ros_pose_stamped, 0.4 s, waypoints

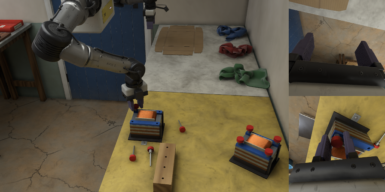R 289 -449 107, 0 0 -100, 83 56 0, 30. L 262 364 179, 0 0 -100, 0 -100 0, 94. Base. Camera 488 -1437 793, -13 83 -54, 99 13 -4
right_pose: {position: {x: 0.2891, y: -0.4490, z: 0.1068}, orientation: {x: 0.468, y: 0.884, z: -0.001, w: 0.000}}
right_gripper: {position: 0.0300}
left_pose: {position: {x: 0.2624, y: 0.3643, z: 0.1788}, orientation: {x: 1.000, y: 0.000, z: -0.001, w: 0.000}}
left_gripper: {position: 0.0940}
base: {forward: 0.0000, left: 0.0000, turn_left: 0.000}

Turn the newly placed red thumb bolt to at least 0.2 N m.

right_pose: {position: {x: 0.2892, y: -0.4490, z: 0.1069}, orientation: {x: 0.041, y: 0.999, z: 0.000, w: 0.001}}
